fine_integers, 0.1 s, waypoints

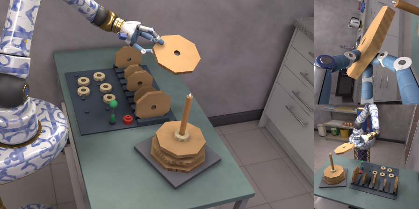R 589 107 397, 70 -69 -18, 4 30 -95, 11, tips 0 -18 147, 8 7 143, -9 7 144. Base. Camera 43 -947 1091, 37 68 -63, 91 -39 11
58874,10661,39681,-5531,19463,-14607,1080,0,-1843,14667,814,690,14332,-871,688,14357,0,0,0

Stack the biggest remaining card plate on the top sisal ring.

58770,5622,38894,-6162,18465,-16296,0,0,164,13657,791,-698,13917,-677,-690,13843,8,27,3
